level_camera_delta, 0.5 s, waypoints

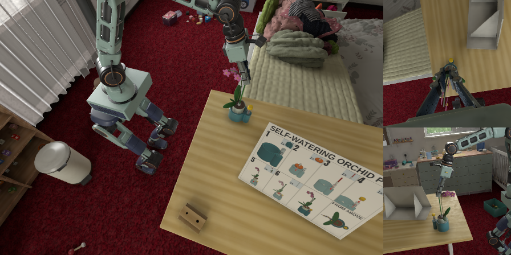R 191 582 550, 35 93 -10, -27 -1 -96, 11. Base. Camera 852, -4 87 49, 100 5 0

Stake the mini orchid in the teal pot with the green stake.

R500502500501500501511 B500500500
